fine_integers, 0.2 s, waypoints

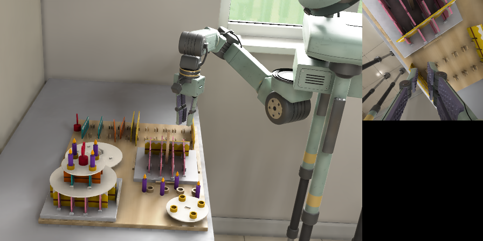R 539 110 915, 0 0 -100, 93 -36 0, 18. Camera 336 1499 1570, 14 -89 -43, -98 -19 7
53902,10996,91451,-25922,-17740,-70,1799

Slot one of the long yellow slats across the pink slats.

52829,8087,91096,-23026,-21403,-49,1800
